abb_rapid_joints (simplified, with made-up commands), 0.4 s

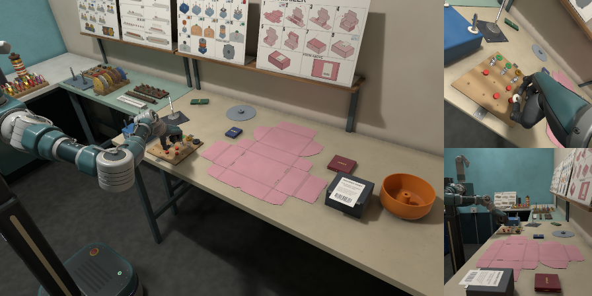R joints 51 82 -63 120 55 -52 42, 487 -298 58, 1 0 -100, 100 10 1, 8, tips 18 30 107, 18 63 108, 6 44 64, -10 41 57, -21 40 52. Torso joints 651. Base. Camera -199 -1174 834, 60 53 -60, 60 -79 -9
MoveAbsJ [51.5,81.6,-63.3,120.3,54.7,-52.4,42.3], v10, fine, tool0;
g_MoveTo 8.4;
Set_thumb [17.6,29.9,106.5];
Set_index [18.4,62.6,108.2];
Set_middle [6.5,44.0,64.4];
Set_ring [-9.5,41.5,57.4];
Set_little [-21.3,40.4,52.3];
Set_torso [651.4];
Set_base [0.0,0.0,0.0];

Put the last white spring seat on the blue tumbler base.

MoveAbsJ [60.0,75.3,-60.2,118.0,82.3,-56.7,1.3], v300, fine, tool0;
g_MoveTo 0.0;
Set_thumb [17.5,34.7,103.9];
Set_index [19.3,54.1,104.1];
Set_middle [6.5,45.0,62.8];
Set_ring [-10.0,41.9,56.4];
Set_little [-21.1,40.9,51.9];
Set_base [0.0,-0.1,0.0];
